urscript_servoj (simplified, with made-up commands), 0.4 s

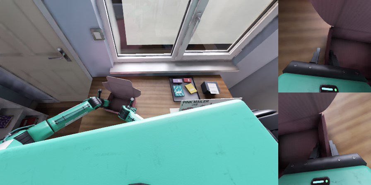R joints -3 -3 -42 89 -33 -79 73, 437 -13 46, 46 -24 -86, -46 -89 0, 32. L joints 31 41 -74 91 26 -41 36, 547 187 49, 44 -24 -86, -47 -88 0, 32. Torso joints 849. Base. Head -12 60. Camera 119 -12 863, 49 -11 -87, -21 -98 0
right: servoj([-0.0436, -0.0545, -0.7400, 1.5543, -0.5842, -1.3809, 1.2770])
right: rq_move(180)
left: servoj([0.5480, 0.7134, -1.2914, 1.5929, 0.4565, -0.7207, 0.6351])
left: rq_move(180)
set_torso([0.849])
set_base([0.000, 0.000, 0.0000])
set_head([-0.2105, 1.0488])

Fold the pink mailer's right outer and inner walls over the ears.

right: servoj([-0.0628, -0.0525, -0.6201, 1.8373, -0.3275, -1.6774, 1.0387])
right: rq_move(87)
left: servoj([0.7205, 0.8169, -1.3176, 1.6971, 0.8173, -1.0077, 0.4592])
left: rq_move(161)
set_torso([0.850])
